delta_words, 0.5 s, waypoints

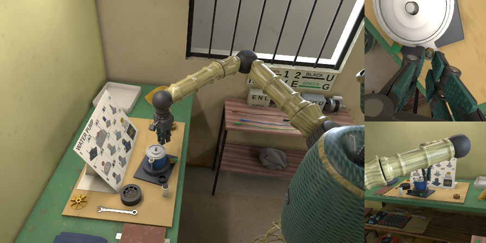R -42 915 946, 4 100 3, -59 0 81, 14. Base. Camera 1065, 3 65 76, 100 -5 0

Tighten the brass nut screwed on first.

R right 1 near 1 cw 2 open 15 B500500500
